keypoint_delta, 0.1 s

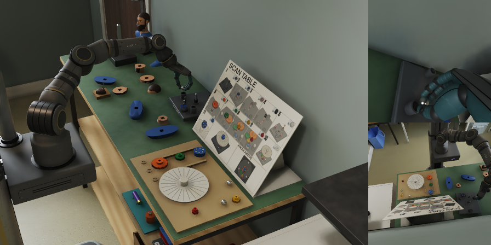R -3 964 1688, 0 100 0, 97 0 -24, 11, tips 13 27 104, 20 51 105, 5 50 106. Base. Camera 1037, 0 56 83, 100 0 0

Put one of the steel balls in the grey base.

R500514499510499497488499503t500509497i499496499m500494498 B500500500
